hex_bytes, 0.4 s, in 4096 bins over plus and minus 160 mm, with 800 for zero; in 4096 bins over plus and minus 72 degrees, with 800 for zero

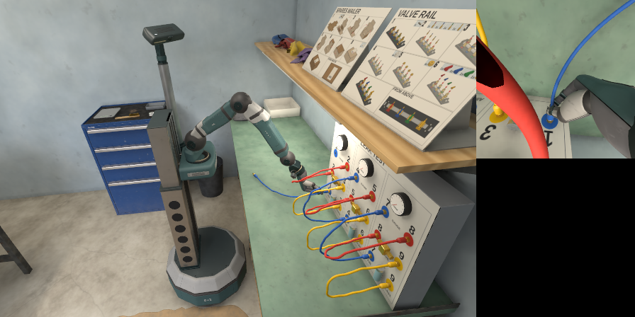R 367 831 1019, 87 22 -43, -11 96 27, 0, tips 17 44 123, 16 59 127, 7 45 63. Base. Camera 909, -3 52 86, 100 6 0

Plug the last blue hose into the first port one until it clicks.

8397CD76A8027FE806FFF7FA7C88497ED836847800800800802800801
